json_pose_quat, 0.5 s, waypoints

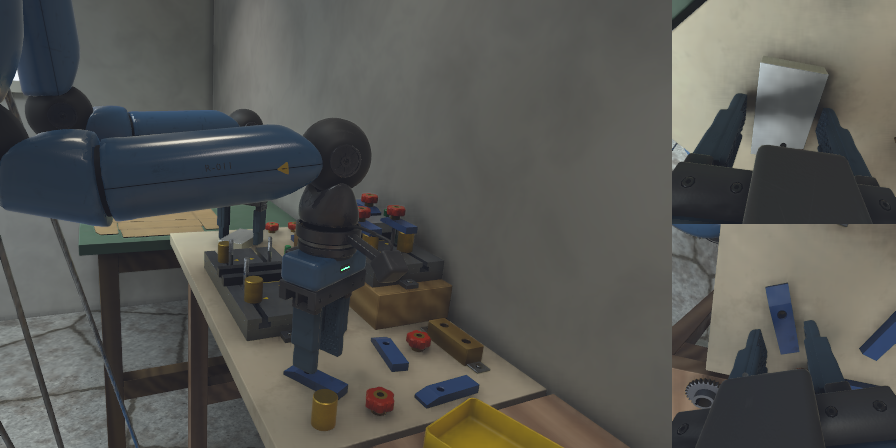R 366 -262 758, 0 0 -100, 88 47 0, 38. L 423 252 733, 0 0 -100, 74 -68 0, 68. Base. Camera 141 -702 1046, 45 85 -27, 89 -45 8
{"right": {"position": [0.366, -0.262, 0.758], "rotation": [0.000, 0.514, 0.858, -0.001], "gripper": 0.038}, "left": {"position": [0.423, 0.252, 0.733], "rotation": [0.001, -0.916, -0.402, 0.002], "gripper": 0.068}, "base": [0.000, 0.000, 0.000]}

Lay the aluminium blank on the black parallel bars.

{"left": {"position": [0.423, 0.252, 0.729], "gripper": 0.042}}
